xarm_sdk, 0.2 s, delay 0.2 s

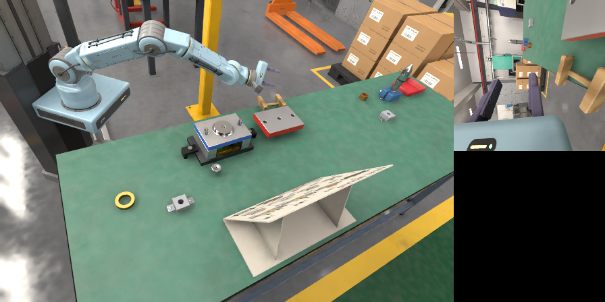R 875 229 139, 93 31 -18, -5 -38 -92, 48. Camera 855 -786 765, -8 66 -74, 96 26 13
arm.set_servo_cartesian([874.7, 229.4, 139.2, -101.1, -19.8, -67.9])
arm.set_gripper_position(567)

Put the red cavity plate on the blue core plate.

arm.set_servo_cartesian([876.4, 214.3, 137.3, -97.8, -10.7, -79.6])
